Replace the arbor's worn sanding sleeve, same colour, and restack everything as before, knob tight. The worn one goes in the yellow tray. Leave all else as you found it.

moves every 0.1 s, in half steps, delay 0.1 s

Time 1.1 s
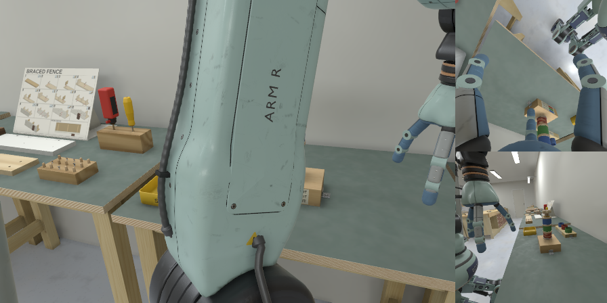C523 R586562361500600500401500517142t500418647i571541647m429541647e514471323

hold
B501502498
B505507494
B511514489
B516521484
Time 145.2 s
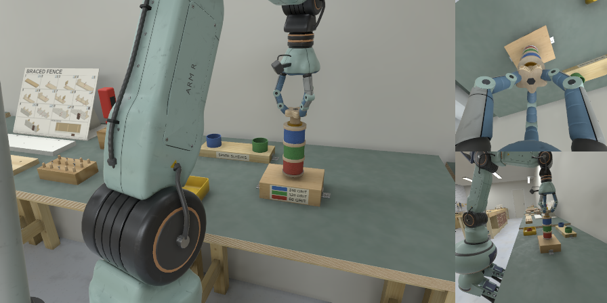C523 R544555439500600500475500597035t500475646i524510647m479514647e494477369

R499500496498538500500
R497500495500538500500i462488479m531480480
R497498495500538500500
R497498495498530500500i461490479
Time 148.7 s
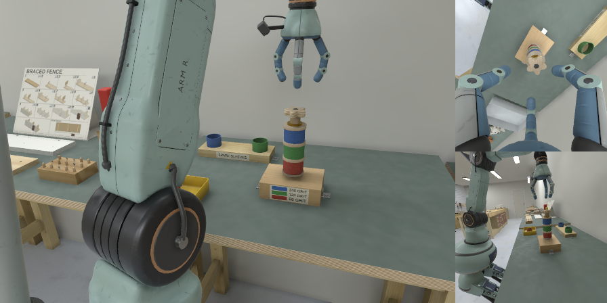C523 R543532433501600501527499596077t500454646i540523646m460523646e491474363

R499482494
hold
hold
hold
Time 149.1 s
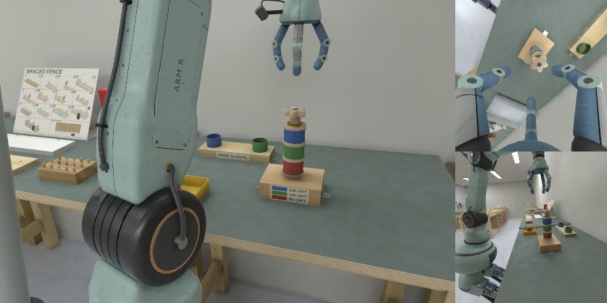C523 R542527431501600501527499596077t500454646i540523646m460523646e490473361

hold
hold
hold
hold
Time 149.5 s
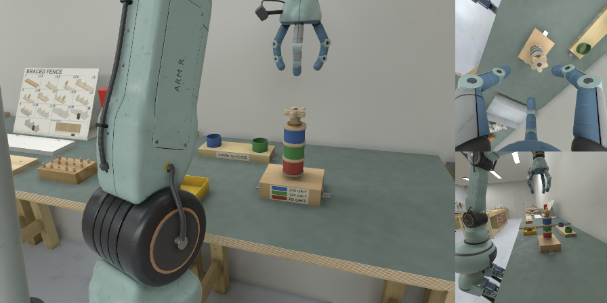C523 R542527431501600501527499596077t500454646i540523646m460523646e490473361

hold
hold
hold
hold
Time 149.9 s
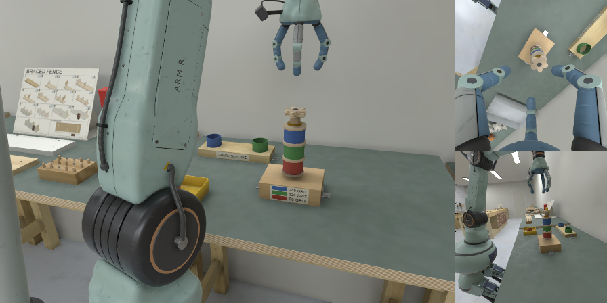C523 R542527431501600501527499596077t500454646i540523646m460523646e490473361

done
